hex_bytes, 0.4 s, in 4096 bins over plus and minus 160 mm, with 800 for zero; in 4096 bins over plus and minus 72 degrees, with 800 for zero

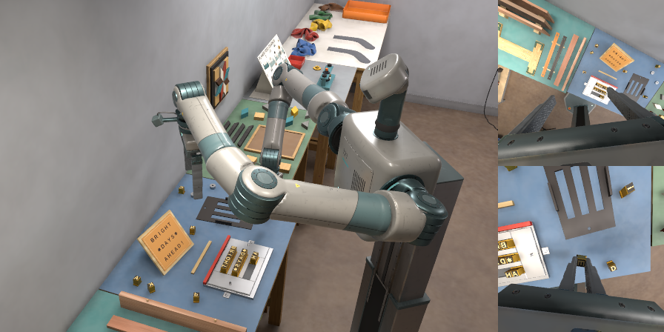R 112 1274 1510, 1 100 0, 60 0 80, 19. L -132 815 1096, 0 100 0, -26 0 96, 128. Base. Camera 1359, 2 57 82, 100 -3 0

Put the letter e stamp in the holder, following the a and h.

5F431F807806803B58FF7806803803800800800000800800800
